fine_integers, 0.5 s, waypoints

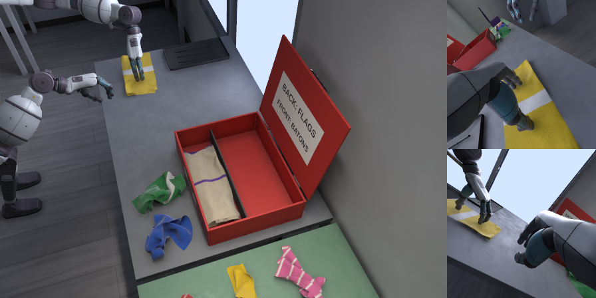R 666 -295 115, 43 0 -90, 90 1 43, 24, tips 21 36 153, 30 80 155, 6 80 155. L 838 -57 22, 0 -1 -100, 6 100 -1, 100, tips 21 2 153, 30 -118 155, 5 -118 155. Base. Camera 756 -1591 1254, 20 59 -78, 95 -32 0
66625,-29504,11487,19682,19838,4444,2409,2128,3558,15327,2963,7992,15476,582,8022,15455,83833,-5681,2184,-886,-31363,125,9959,2093,196,15343,2986,-11793,15509,539,-11814,15482,0,0,0

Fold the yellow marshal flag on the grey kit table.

66692,-29440,11460,19723,19862,4393,2370,2152,3623,15327,2960,7996,15474,585,8006,15453,83823,-5682,1702,-883,-31366,174,9957,2102,165,15345,2979,-11771,15504,545,-11836,15482,-83,-36,-2
